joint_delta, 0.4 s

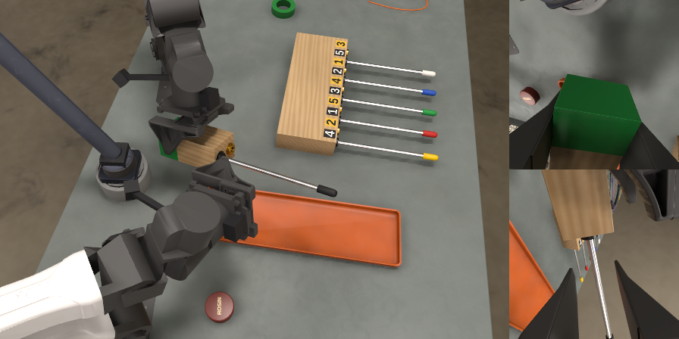R joints 31 -54 158 7 62 65, 208 -75 169, 46 83 -32, -8 40 92, 41. L joints 70 -14 120 49 86 44, 116 20 117, 8 -41 -91, 46 82 -33, 60. Camera 270 -436 781, -2 52 -85, 100 4 1

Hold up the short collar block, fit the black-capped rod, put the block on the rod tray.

R556628510359555540487 L500500500500500500490
